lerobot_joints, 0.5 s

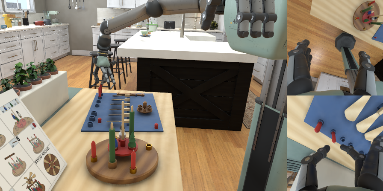R joints 87 55 -125 43 -51 35 -32, 571 -612 114, 15 16 -98, -53 84 6, 26, tips 0 -23 145, 23 100 132, 0 21 147, -23 103 129. L joints 162 46 -139 121 -79 43 -122, 418 299 479, 0 0 -100, 0 -100 0, 126, tips 0 76 145, 23 -74 147, 0 -74 147, -23 -74 147. Torso joints 820. Base. Camera 683 680 493, -26 -90 -34, -96 27 3
{"right_j1.pos": 86.6, "right_j2.pos": 55.4, "right_j3.pos": -125.3, "right_j4.pos": 43.0, "right_j5.pos": -50.7, "right_j6.pos": 35.1, "right_j7.pos": -32.0, "right_grip.pos": 21, "right_thumb_x.pos": 0.0, "right_thumb_y.pos": -22.9, "right_thumb_z.pos": 145.2, "right_index_x.pos": 23.0, "right_index_y.pos": 99.7, "right_index_z.pos": 131.8, "right_middle_x.pos": 0.0, "right_middle_y.pos": 21.3, "right_middle_z.pos": 146.7, "right_ring_x.pos": -23.0, "right_ring_y.pos": 103.0, "right_ring_z.pos": 128.6, "left_j1.pos": 161.8, "left_j2.pos": 46.4, "left_j3.pos": -138.5, "left_j4.pos": 120.6, "left_j5.pos": -78.8, "left_j6.pos": 42.5, "left_j7.pos": -122.0, "left_grip.pos": 100, "left_thumb_x.pos": 0.0, "left_thumb_y.pos": 75.7, "left_thumb_z.pos": 144.9, "left_index_x.pos": 23.0, "left_index_y.pos": -74.0, "left_index_z.pos": 146.6, "left_middle_x.pos": 0.0, "left_middle_y.pos": -74.0, "left_middle_z.pos": 146.5, "left_ring_x.pos": -23.0, "left_ring_y.pos": -74.0, "left_ring_z.pos": 146.5, "t1.pos": 820.0, "forward.pos": 0.0, "left.pos": 0.0, "turn_left.pos": 0.0}

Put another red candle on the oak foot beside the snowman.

{"right_j1.pos": 80.7, "right_j2.pos": 52.8, "right_j3.pos": -124.0, "right_j4.pos": 38.6, "right_j5.pos": -46.3, "right_j6.pos": 36.9, "right_j7.pos": -30.7, "right_grip.pos": 21, "right_thumb_x.pos": 0.0, "right_thumb_y.pos": -23.0, "right_thumb_z.pos": 145.2, "right_index_x.pos": 23.0, "right_index_y.pos": 104.0, "right_index_z.pos": 127.6, "right_middle_x.pos": 0.0, "right_middle_y.pos": 21.2, "right_middle_z.pos": 146.6, "right_ring_x.pos": -23.0, "right_ring_y.pos": 103.5, "right_ring_z.pos": 128.1, "left_j1.pos": 161.7, "left_j2.pos": 46.4, "left_j3.pos": -138.6, "left_j4.pos": 120.6, "left_j5.pos": -78.8, "left_j6.pos": 42.5, "left_j7.pos": -122.0, "left_grip.pos": 100, "left_thumb_x.pos": 0.0, "left_thumb_y.pos": 75.7, "left_thumb_z.pos": 144.9, "left_index_x.pos": 23.0, "left_index_y.pos": -74.0, "left_index_z.pos": 146.6, "left_middle_x.pos": 0.0, "left_middle_y.pos": -74.0, "left_middle_z.pos": 146.6, "left_ring_x.pos": -23.0, "left_ring_y.pos": -74.0, "left_ring_z.pos": 146.5, "t1.pos": 820.1, "forward.pos": 0.0, "left.pos": 0.0, "turn_left.pos": 0.0}
